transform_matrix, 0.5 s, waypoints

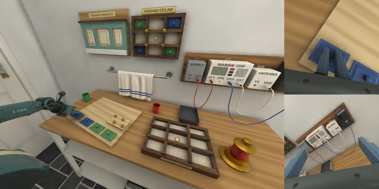R 345 -437 408, 100 4 -7, 1 -92 -40, 110. L 461 641 53, 62 10 -77, 15 -99 0, 12. Base. Head 21 30. Camera 114 32 500, 81 30 -50, 35 -94 0
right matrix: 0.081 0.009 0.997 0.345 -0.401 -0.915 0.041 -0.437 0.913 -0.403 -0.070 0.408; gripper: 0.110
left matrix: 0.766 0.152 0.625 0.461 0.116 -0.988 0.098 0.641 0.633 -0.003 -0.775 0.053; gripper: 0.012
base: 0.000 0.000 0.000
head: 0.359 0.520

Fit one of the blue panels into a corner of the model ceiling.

right matrix: 0.080 0.010 0.997 0.345 -0.401 -0.915 0.041 -0.437 0.912 -0.403 -0.070 0.408
left matrix: 0.765 0.178 0.619 0.511 0.137 -0.984 0.113 0.546 0.630 -0.002 -0.777 0.115; gripper: 0.000
